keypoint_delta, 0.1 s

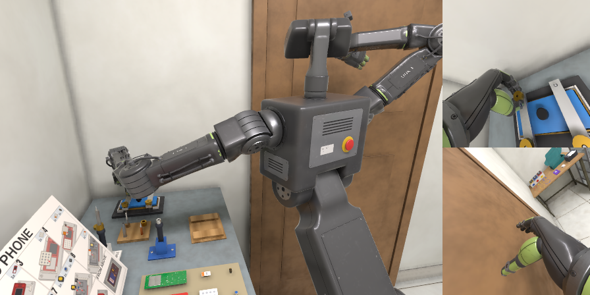R 515 -8 1128, 9 14 99, 97 20 -12, 96, tips 15 -12 123, 21 106 124, 4 106 125, -13 107 122, -28 104 102. L -405 517 995, -1 100 -1, 35 -1 -94, 18, tips 16 -31 124, 24 -64 125, 6 -64 125, -9 -40 63, -21 -39 57. Base. Camera 578, -1 32 95, 100 2 0

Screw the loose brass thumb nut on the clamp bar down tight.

R500500500500500500500500500 L500499500487501513513500488t501484495i499510497m500509496r500500497l500500498 B500500500
